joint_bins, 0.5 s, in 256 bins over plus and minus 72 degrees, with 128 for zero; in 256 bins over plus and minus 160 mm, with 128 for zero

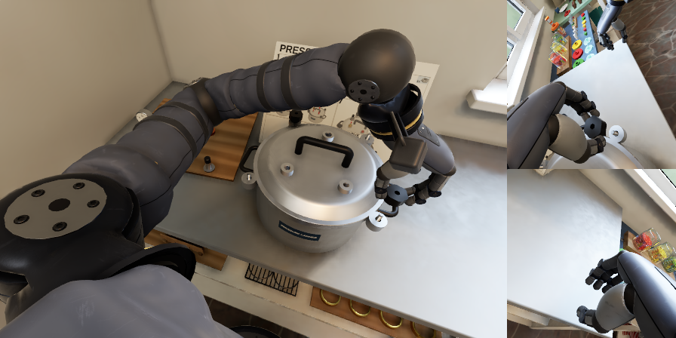R joints 14 42 0 123 47 -90 9, 482 -300 97, 0 0 -100, 96 27 0, 34, tips 16 22 124, 21 71 125, 4 72 125, -13 72 121, -28 74 109. L joints 73 32 -55 124 73 -87 28, 426 22 236, 0 0 -100, -57 82 0, 27, tips 15 -24 124, 23 -66 125, 6 -67 125, -10 -43 56, -22 -42 51. Torso joints 710. Base. Head 41 50. Camera 108 51 558, 49 43 -76, 66 -75 0

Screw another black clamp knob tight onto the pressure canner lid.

128 128 128 128 128 128 128 91 128 128 128 128 128 128 128 128 128 128 128 128 128 128 128 124 129 126 130 124 130 129 33 128 128 128 128 128 128 128 128 128 128 128 128 128 128 128 128 128 128 128 128 128
